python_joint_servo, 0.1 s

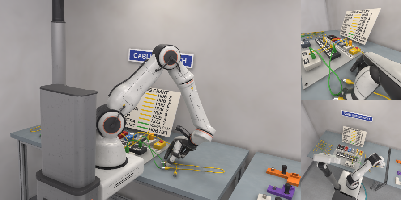R joints 40 35 119 -106 -69 95, 441 -95 20, -27 44 -85, 85 52 0, 44, tips 22 22 176, 21 112 176, 9 62 106, -14 57 94, -31 56 85. Torso joints 573. Base. Camera -860 -716 671, 85 48 -22, 51 -86 6
arm.servo_j([0.705, 0.604, 2.069, -1.850, -1.211, 1.653])
arm.gripper.move(0.044)
arm.move_thumb(0.022, 0.022, 0.176)
arm.move_index(0.021, 0.112, 0.176)
arm.move_middle(0.009, 0.062, 0.106)
arm.move_ring(-0.014, 0.057, 0.094)
arm.move_little(-0.031, 0.056, 0.085)
torso.move(0.573)
base.move(0.000, 0.000, 0.000)

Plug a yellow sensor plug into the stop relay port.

arm.servo_j([0.734, 0.600, 2.080, -1.865, -1.217, 1.639])
arm.move_thumb(0.020, 0.022, 0.175)
arm.move_little(-0.030, 0.056, 0.085)
